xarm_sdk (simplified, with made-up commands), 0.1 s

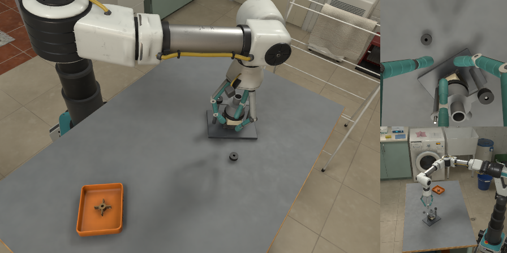R 388 -618 113, 0 1 -100, -14 99 1, 35, tips 0 -24 199, 20 12 199, -21 12 199. Base. Camera 64 -1062 706, 27 59 -76, 94 -34 7
arm.set_servo_cartesian([388.1, -618.2, 113.0, 179.6, -0.1, -172.1])
arm.set_gripper_position(172)
arm.move_thumb(0.0, -24.5, 199.4)
arm.move_index(20.4, 12.4, 199.0)
arm.move_middle(-20.8, 11.9, 199.2)
base.move(0.0, 0.0, 0.0)

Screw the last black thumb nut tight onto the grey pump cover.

arm.set_servo_cartesian([389.4, -648.3, 86.3, 180.1, 0.0, -136.6])
arm.set_gripper_position(170)
arm.move_thumb(0.0, -23.7, 199.3)
arm.move_index(20.6, 12.3, 198.9)
arm.move_middle(-20.9, 11.1, 199.1)
base.move(0.0, -0.1, 0.0)
